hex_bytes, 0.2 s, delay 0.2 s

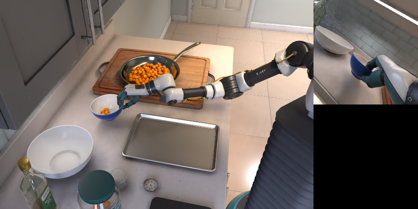R -154 846 1000, -58 81 -11, -80 -59 -9, 0, tips 15 40 124, 23 54 125, 7 54 125, -10 43 56, -22 42 51. Camera 945, 0 64 77, 100 0 0

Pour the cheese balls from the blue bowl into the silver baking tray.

96368F6B48B8882826FFF800800800800800800800800800800800800800800800
